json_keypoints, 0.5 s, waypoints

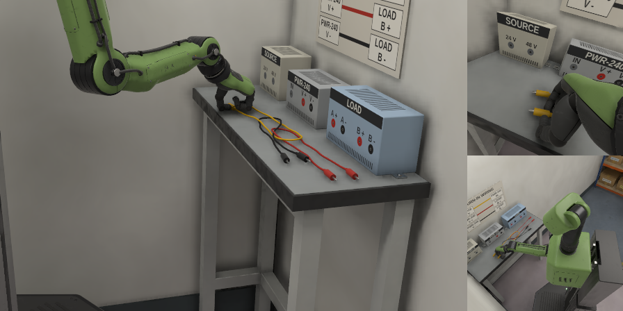R 539 -199 -3, 21 27 -94, 86 -51 4, 4, tips 18 32 106, 18 57 109, 6 44 74, -10 40 66. Base. Camera -629 -1200 460, 71 61 -36, 66 -75 4
{"arm": {"points": [513.8, -231.6, 109.7, 528.6, -193.3, -3.7, 548.9, -205.3, -2.7], "thumb": [17.8, 31.5, 106.4], "index": [18.4, 56.6, 108.5], "middle": [6.2, 43.5, 74.4], "ring": [-10.0, 40.3, 65.9]}, "base": [0.0, 0.0, 0.000]}

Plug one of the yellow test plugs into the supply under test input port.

{"arm": {"points": [512.5, -235.5, 121.3, 528.9, -194.3, 9.3, 545.6, -205.2, 9.5], "thumb": [17.8, 39.3, 102.5], "index": [19.6, 48.8, 103.5], "middle": [6.3, 43.6, 70.3], "ring": [-9.9, 40.4, 62.9]}}
